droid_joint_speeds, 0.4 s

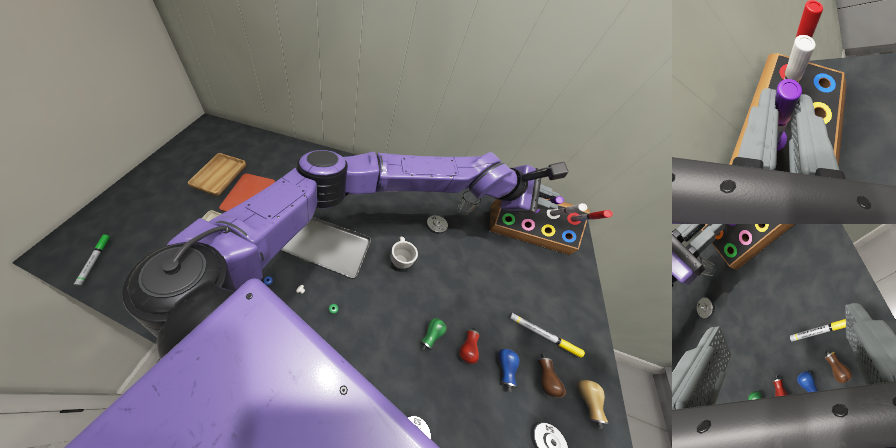R joints 151 79 57 124 77 86 26, 475 -265 1120, 54 25 -80, 0 -95 -30, 94. L joints 79 14 95 64 72 24 -37, 716 -92 960, 60 -70 -39, -78 -39 -50, 16. Torso joints 701. Base. Head 40 55. Camera 105 46 1406, 44 37 -82, 64 -77 0

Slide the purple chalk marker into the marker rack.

[-0.01, -0.01, 0.00, -0.01, 0.01, -0.01, 0.00, 0.00, -0.02, -0.02, 0.01, -0.05, 0.07, -0.01, -0.09, 1.00, 0.000, 0.000, 0.000, 0.000, 0.00, 0.00]
